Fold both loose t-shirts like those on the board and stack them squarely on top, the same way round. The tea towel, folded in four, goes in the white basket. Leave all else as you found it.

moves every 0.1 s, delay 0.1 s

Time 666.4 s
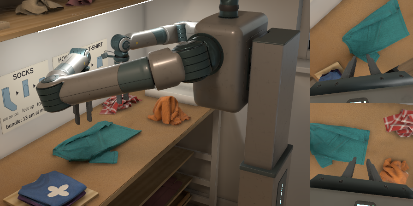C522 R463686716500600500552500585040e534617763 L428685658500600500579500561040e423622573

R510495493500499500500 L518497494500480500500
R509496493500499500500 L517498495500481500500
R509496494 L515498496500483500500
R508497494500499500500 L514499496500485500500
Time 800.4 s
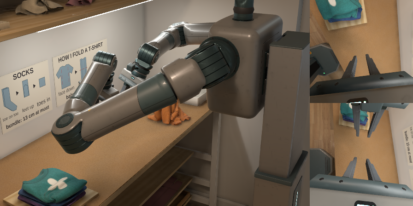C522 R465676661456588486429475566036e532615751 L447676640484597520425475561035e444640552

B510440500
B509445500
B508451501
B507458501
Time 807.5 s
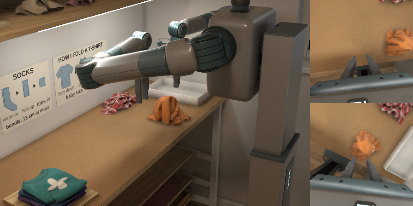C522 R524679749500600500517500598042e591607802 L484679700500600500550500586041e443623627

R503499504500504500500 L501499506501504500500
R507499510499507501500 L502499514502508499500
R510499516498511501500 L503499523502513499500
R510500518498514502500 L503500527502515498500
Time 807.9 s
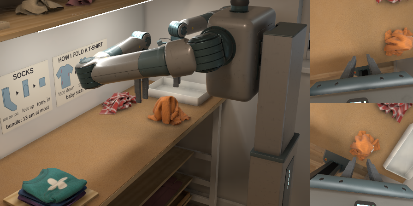C522 R526679752499600499524501597042e595607802 L484680704501600501556498583041e443623630

R509500519498516502500 L503500530503517498500
R509501520498517502500 L502500532504518498500
R508501522498518502500 L502501534504520498500
R508501523497519502500 L503501535504521497500
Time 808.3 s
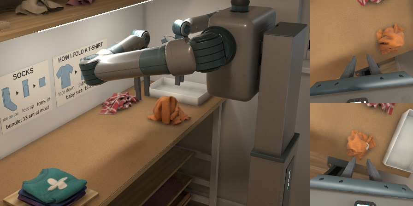C522 R528680759497600497540504592042e603606802 L485680714504600504570495571041e445622635

R506502522497520502500 L504502536504523497500
R504503521497521502500 L504502536505523497500
R502504519497521502500 L504503536505524498500
R500504517498521503500 L503504535505524497500
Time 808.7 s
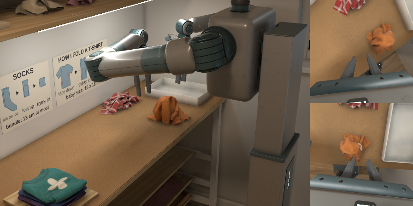C522 R530681767493600494563509577042e614605801 L486681728509599506588489546041e450622644

R498505514498521503500 L504505535505524497500
R496506512497522503500 L504506533505523497500
R493510509497521502500 L504510532505522498500
R491514507496520502500 L504515530505521498497
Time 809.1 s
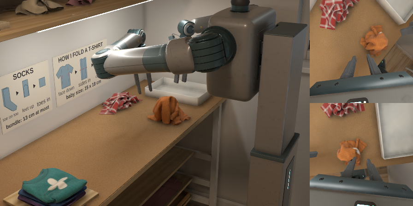C522 R529684772488599493580514559042e618606801 L487684740515599508597484520041e456622652

R490524505496519502500e495506500 L503524527504519498497
R489532506496518502500 L503532525504518498500
R489537506496517502500 L504538522504517498500
R489539505497515501497 L504539520504515498500
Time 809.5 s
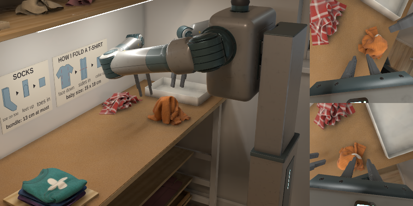C522 R525692774485598491589517542042e617607801 L488692749519598508598481500038e461624658

R491537505497513501500 L503537517504513498500
R491533503498511501500 L502532513503511499500
R494521502499508501500 L502521508502508500500
L501510503501504500500
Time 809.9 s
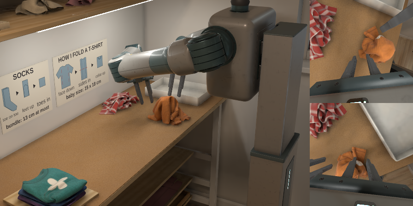C522 R522705776483598490595519526039e613614800 L489705755523597508596479483038e470631665

R500501499500501501500
hold
hold
R500507498 L501506499
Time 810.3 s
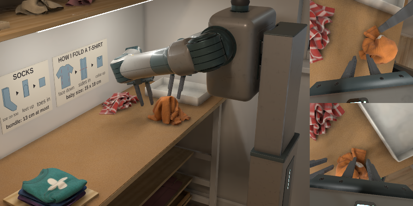C522 R522706776482598490595520525039e613614800 L489706756523597508596479481038e470631665

R500516496 L502515499
R500525494 L504524499
R500528493 L504528499
R500528494 L504527499501500501500
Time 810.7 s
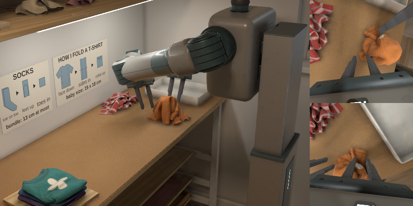C522 R522713775482598489595520525039e612617800 L490713756523597508596479482038e473634666

R500525494 L504523498
R500516496 L503515498
hold
R500501499
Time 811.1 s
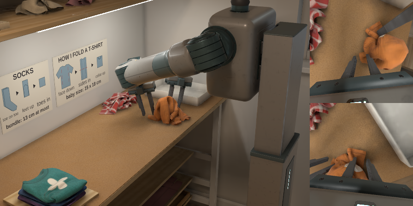C522 R521720774482598489595520525039e610621799 L491719756522597509596479481038e475638666

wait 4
R500500499 L501501499
R500501499 L501502499
R500502498 L501503499
R500502498 L501503499
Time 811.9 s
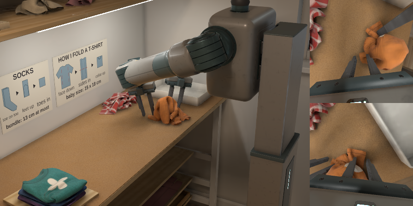C522 R521721774482598490595520525039e610621799 L491720756522597509596479481038e476638666

R500502498 L502503499
R500502498 L502502498
R500502498 L502502498
R500502498 L501502499
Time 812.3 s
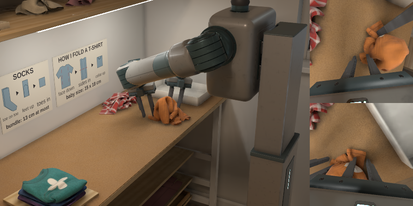C522 R521722774482598490595520525039e609621799 L491722756522597509596479481038e476638666

R500502498 L501503499
R500502498500500500497 L501502499500500500496
hold
R499502498499500500495 L501502499500500499496
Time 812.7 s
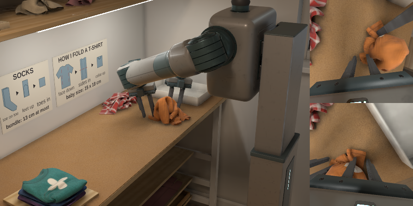C522 R521722774482598490595520525037e609622799 L491722756522597509596480481035e476638667

hold
R499501498500500501496 L501501499500500499497
R499501498500500501500
R498500498500500501495 L502501499500500500496
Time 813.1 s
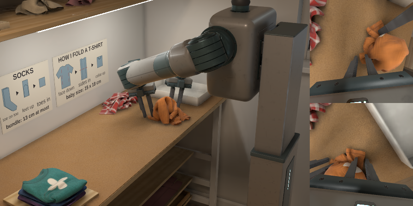C522 R522722774483598490595519524029e609622799 L491722756522597508596480482028e477638667

hold
R499500498499500501494 L502501499501500500496
hold
R500500499
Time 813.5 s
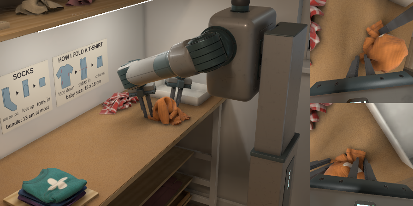C522 R521722774482598490595520524019e609622799 L491722756522597508596480482020e476639666

R500501498 L501500499500500499500
R500501498500500500497 L501501499500500499496
hold
R499501498 L501501499
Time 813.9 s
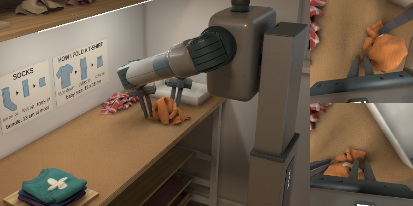C522 R521722774482598490595520524016e609622799 L491722756522597508596480482016e477639667

hold
R499501498500500501495 L501501499500500500496
hold
hold
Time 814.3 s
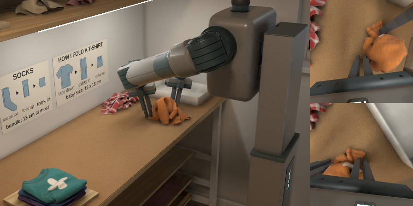C522 R521722774482598490595520524012e609622799 L491722756522597508596479482012e477639667

hold
R499502499500500500494 L501501499501500500494
R499501499500500500494 L501501499501500500494
R501501499 L501500499501500500495
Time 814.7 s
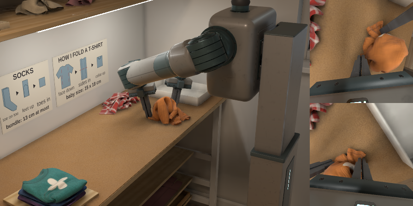C522 R521723774482598490595520524004e609622799 L491722756522597508596480482003e477639667

hold
R501501499 L500501499
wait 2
R501502499
hold
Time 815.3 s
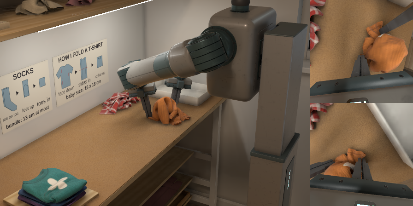C522 R521723774481598490595521524004e609622799 L492722756522597509596480481002e477639667

hold
hold
L501502499
hold
L500501499
hold
hold
hold
R501501499
hold
R501502499
hold
hold
hold
R501501499
L501502499
R501502499
L500501499
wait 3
